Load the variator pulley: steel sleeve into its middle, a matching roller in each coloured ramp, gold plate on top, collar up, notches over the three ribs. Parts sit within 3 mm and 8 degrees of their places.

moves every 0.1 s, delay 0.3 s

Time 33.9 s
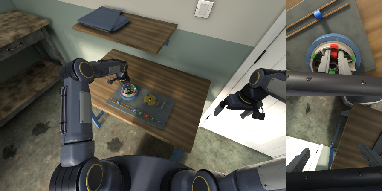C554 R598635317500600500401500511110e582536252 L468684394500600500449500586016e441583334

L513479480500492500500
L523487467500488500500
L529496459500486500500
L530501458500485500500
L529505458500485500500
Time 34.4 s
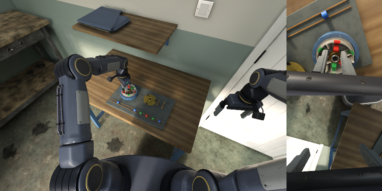C554 R598635317500600500401500511110e582536252 L470675391500600500444500583028e441576330

L529508457500486500500
L527510460500486500500
L527512461499486500500
L521514469499487500500
L517515475500488499500
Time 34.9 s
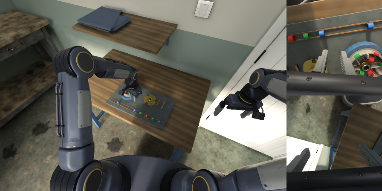C554 R598635318500600500401500511110e582536252 L486676369500600501424499565028e450564324

L509512485500492499500
L504509492
hold
L500501499
hold
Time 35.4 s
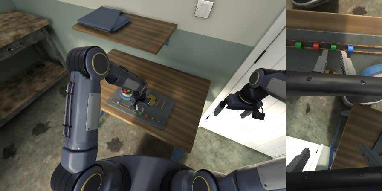C554 R598635318500600500401500511110e582536252 L496683355500600500412500548028e461562322

hold
L499505500
L499511500
L498513500
L499510500500500500481
L499506499
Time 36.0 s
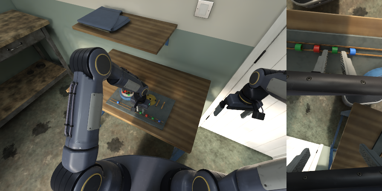C554 R598635318500600500401500511110e582536252 L496687354500600500412500547028e462564323

L499503499
hold
hold
hold
hold
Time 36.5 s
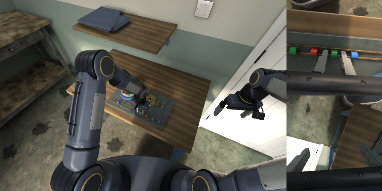C554 R598635318500600500401500511110e582536252 L496691354500600500412500547019e464567325

L500499499501500500495
hold
L499499499500500500500
hold
hold
hold
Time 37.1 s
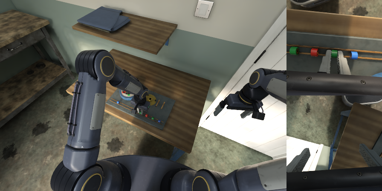C554 R598635318500600500401500511110e582536252 L496691354500600500412500547013e464567324

L500495499
L499490500
L496484505500498500500
L492478512500495500500
L485476524500490500500
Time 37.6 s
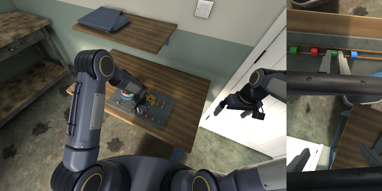C554 R598635318500600500401500511110e582536252 L496689354500600500412500547013e464566324

L479477533500486500500e480500502
L475481539500485500500
L474485541500484500500
L474488542500484500500
L475492540501484500500
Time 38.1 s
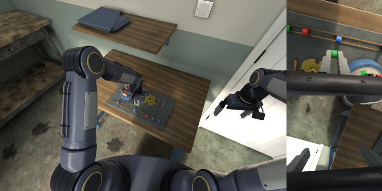C554 R598635318500600500401500511110e582536252 L489679366500600500405500532013e457563323

L478497534501484500500
L483501528500485500500
L490505517500490500500
L494506508
L497504502
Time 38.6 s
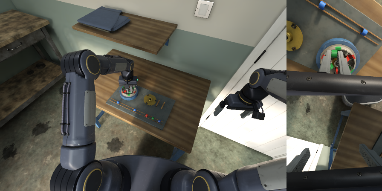C554 R598635318500600500401500511110e582536252 L477675386500600500400500503013e452569327

hold
hold
hold
L500506499
L500513499
L500516499
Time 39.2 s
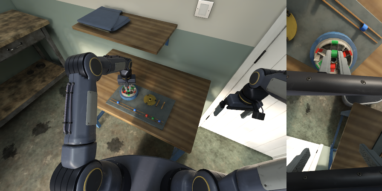C554 R598635317500600500401500511110e582536252 L475677390500600500400500497013e451574330

L500514499
L499509499
L500504499501500500510
L500501500501500500503
L500499499500500500500
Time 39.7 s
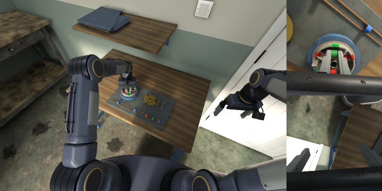C554 R598635318500600500401500511110e582536252 L475683390500600500400500497013e452577332

L500499499
hold
hold
hold
hold
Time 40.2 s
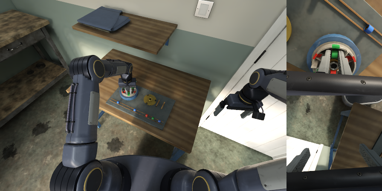C554 R598635317500600500401500511110e582536252 L475684390500600500400500497016e452578332

L500495499
L500489499500500500512
L501481497500501500500
L505475493500503500500
L515480480500508500500
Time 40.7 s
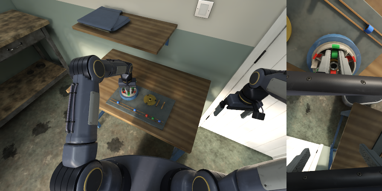C554 R598635317500600500401500511110e582536252 L475684390500600500400500497016e452577332

L525488467500512500500
L530496460500513500500
L531501459500513500500
L532506459500514500500
L533508458500514500500
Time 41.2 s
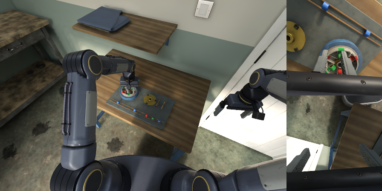C554 R598635317500600500401500511110e582536252 L480675384500600500400500505028e454568326

L531510459500514500500
L529512462499513500500
L523514469499512500500
L518515475500511499500
L510512485500507499500
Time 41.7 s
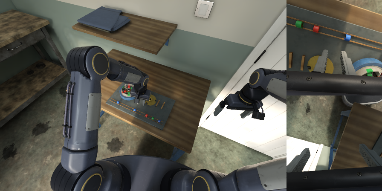C554 R598635318500600500401500511110e582536252 L498678361500600501405499532028e462561321

L504509493500503500500
L501504498
hold
L499500499
hold
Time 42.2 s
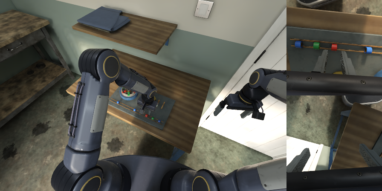C554 R598635318500600500401500511110e582536252 L507685350500600500412500547028e469563321

hold
L499505499
L499511499
L498513499
L499510500500500500481
L499506500
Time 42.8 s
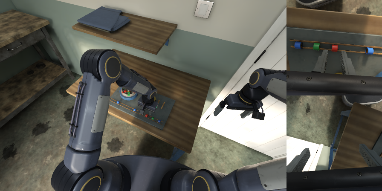C554 R598635318500600500401500511110e582536252 L507686350500600500412500547028e470564321

L499502500
L499501499
hold
hold
hold
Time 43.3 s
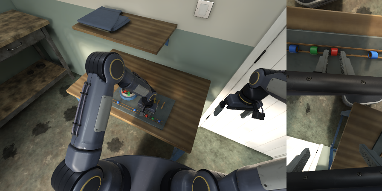C554 R598635318500600500401500511110e582536252 L507691350500600500412500547024e472567323

L499500499500500500495
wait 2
L499497499
L499493500
L498487503500503499500
L495482508500507499500
L489481517500518500500
L484481525500529500500
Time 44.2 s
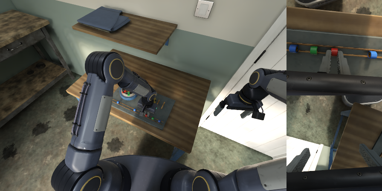C554 R598635318500600500401500511110e582536252 L506690350499600500412500547013e471566323

L480483531500534500500
L479484534500535500500
L477486537500537500500
L477488538501537500500
L478491537501536500500
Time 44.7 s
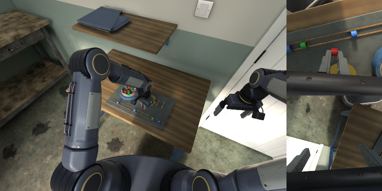C554 R598635318500600500401500511110e582536252 L501681360500600500435500576013e459566325

L478492537500537500500
L478495536500537500500
L480497532501535500500
L484501526501531500500
L488504519500524500500
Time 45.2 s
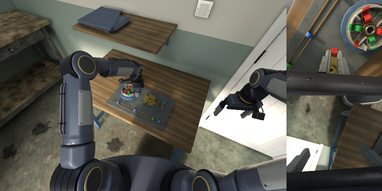C554 R598635318500600500401500511110e582536252 L489675381500600500498500600013e446574330

L493505512500515500500
L496505505501507500500
L499503501
hold
L500500499
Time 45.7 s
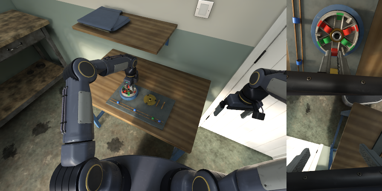C554 R598635317500600500401500511110e582536252 L482676394500600499545501589013e443584334

hold
L500501499
L499506499
L499513499e499511504
L499515499
L500513499
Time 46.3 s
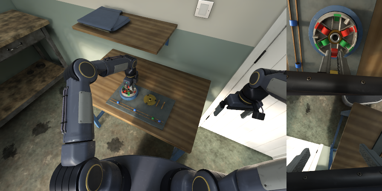C554 R598635317500600500401500511110e582536252 L481677394500600500547500589013e443585334

L499508499
L499504499500500500510
L499501499500500500503
L499500498
hold
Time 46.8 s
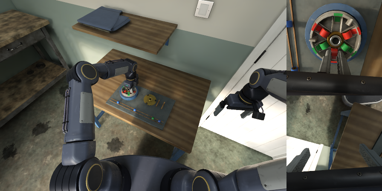C554 R598635317500600500401500511110e582536252 L481684394500600500546500589013e443589336

hold
hold
L500499499
hold
hold
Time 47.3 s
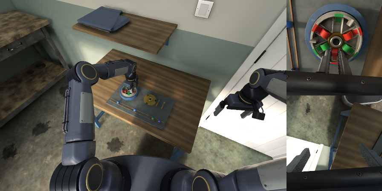C554 R598635317500600500401500511110e582536252 L481684394500600500546500589016e443589336

L500495499
L500490499500500500512
L501480498500497500500
L503474494500493500500
L512477480500482499500
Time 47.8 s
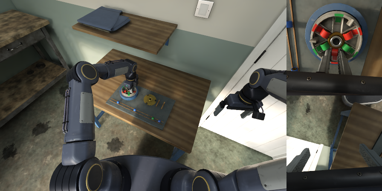C554 R598635317500600500401500511110e582536252 L481684394500600500546500589016e443588336

L522485467500471500500
L528493459500465500500
L530498457500464500500
L530502456500464500500
L529504457500464500500
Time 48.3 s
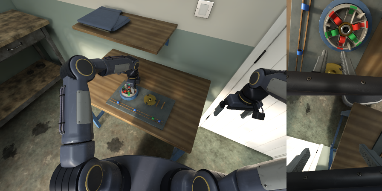C554 R598635317500600500401500511110e582536252 L487674386500600500523500597028e444578331

L530507456499463499500
L529508457499463500500
L528510459500464500500
L527512460500464500500e532493489
L521514468500469500500
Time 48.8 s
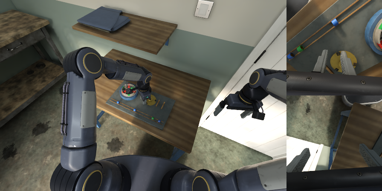C554 R598635318500600500401500511110e582536252 L502675363500600500458500591028e456566325

L515514476500476500500
L509512485500485499500
L504509492
L501505497500498500500
hold
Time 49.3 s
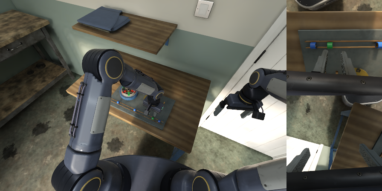C554 R598635318500600500401500511110e582536252 L515682345499600501415499552028e473563319

hold
hold
hold
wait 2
L498499500
hold
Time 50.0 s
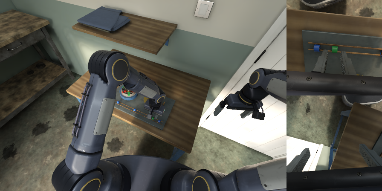C554 R598635318500600500401500511110e582536252 L516685343500600500411499547028e476564319

hold
hold
L499506498
L498512498
L498513499
L499510500500500499481
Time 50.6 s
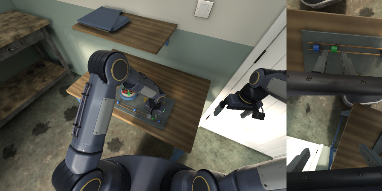C554 R598635318500600500401500511110e582536252 L516685344500600500412499547028e475564319

L500506499
L499503499
hold
hold
hold
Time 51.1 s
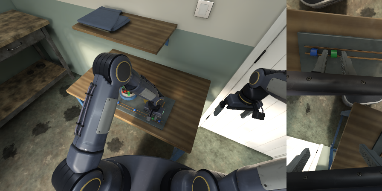C554 R598635318500600500401500511110e582536252 L516691343500600500411500547027e477567321

hold
L500499499500500500495
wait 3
L499495499
L498490500
L494484505500502500500
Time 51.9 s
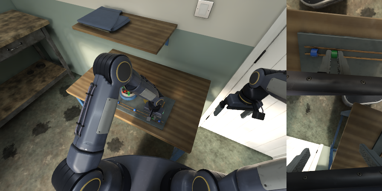C554 R598635318500600500401500511110e582536252 L516691343500600500411500547013e477567321

L488480512500506500500
L480479523500513500500
L473481531500521500500
L469483536500527500500
L467485537500531500500
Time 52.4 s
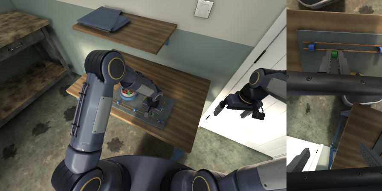C554 R598635318500600500401500511110e581536252 L513684347500600500415500552013e473564320

L466487538500532500500
L466489539500533500500
L466491538501533500500
L467493538501533500500
L466494539501533500500
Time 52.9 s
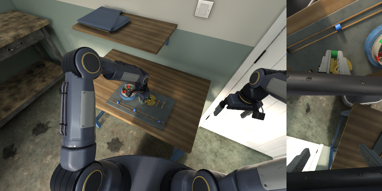C554 R598635318500600500401500511110e582536252 L496676367500600500452501588013e454566325

L467495538500532500500
L467497538500532500500
L469501537501532500500
L474505530501527500500
L479507523501520500500
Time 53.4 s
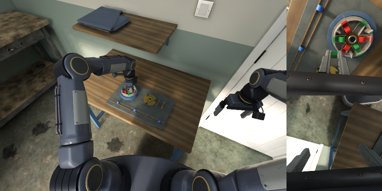C554 R598635318500600500401500511110e582536252 L479672388500600499510501599013e441576330

L487508514500511500500
L493507507500505500500
L498504501
L500501499501500500500
hold
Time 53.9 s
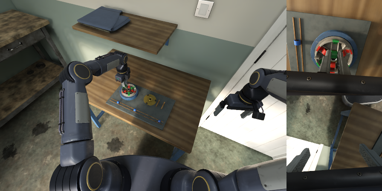C554 R598635317500600500401500511110e582536252 L468676401500600499545501589013e437588335

hold
L500499499
hold
L501499499
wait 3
L499506499
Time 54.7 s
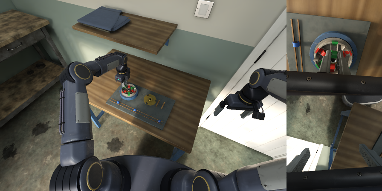C554 R598635317500600500401500511110e582536252 L468677401500600500546500589013e437589335

L499513498
L499516498
L499514499
L500509499
L500504499500500500510
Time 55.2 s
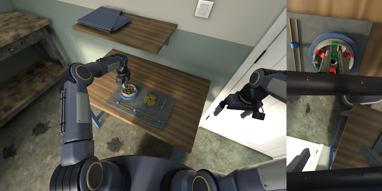C554 R598635317500600500401500511110e582536252 L468680401500600500546500589013e437590335

L500500499500500500503
L499499499
hold
hold
hold
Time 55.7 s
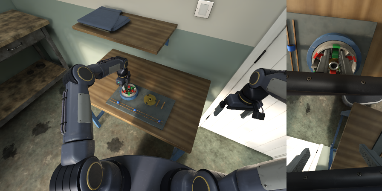C554 R598635317500600500401500511110e582536252 L468684401500600500546500589020e438593336

hold
hold
hold
hold
L500495499
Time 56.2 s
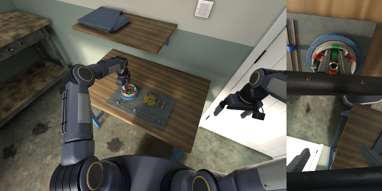C554 R598635317500600500401500511110e582536252 L468684401500600500546500589016e438593336

L500490499500500500528
L501481498500497500500
L505476496500493500500
L520479490500485500500
L536488483500477500500
